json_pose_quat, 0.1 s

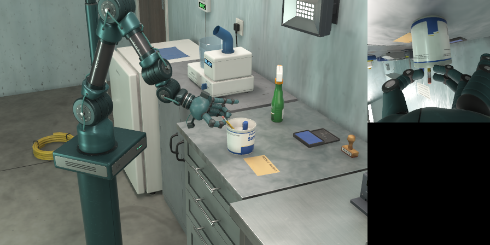R 602 11 115, 92 8 -40, -5 99 9, 17, tips 0 -19 129, 35 102 129, 12 16 130, -12 16 131, -35 99 133. Camera 1173 -1590 900, -38 82 -42, 91 41 -3
{"arm": {"position": [0.602, 0.011, 0.115], "rotation": [0.548, 0.004, 0.835, 0.051], "gripper": 0.017, "thumb": [0.000, -0.019, 0.129], "index": [0.035, 0.102, 0.129], "middle": [0.012, 0.016, 0.130], "ring": [-0.012, 0.016, 0.131], "little": [-0.035, 0.099, 0.133]}}

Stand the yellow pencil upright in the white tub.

{"arm": {"gripper": 0.008, "thumb": [0.000, -0.015, 0.129], "index": [0.035, 0.103, 0.129], "middle": [0.012, 0.012, 0.131], "ring": [-0.012, 0.011, 0.131], "little": [-0.035, 0.103, 0.129]}}
